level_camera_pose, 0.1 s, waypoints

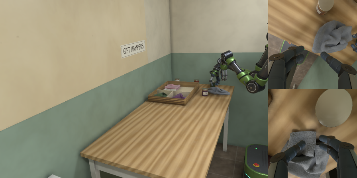R 779 665 2110, -4 100 -2, 93 4 36, 33, tips 0 -26 146, 12 25 146, -12 25 146. L 774 544 1890, 0 100 5, 11 -5 99, 40, tips 0 29 145, 12 -28 146, -12 -28 146. Base. Camera 1500, -2 29 96, 100 8 0
R695666778496600498593504536033t500500500i500500500m500500500 L693636722500600505511495599040t500500500i500500500m500500500 B500500500

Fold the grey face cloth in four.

R695667778496600498593504536034m500501500
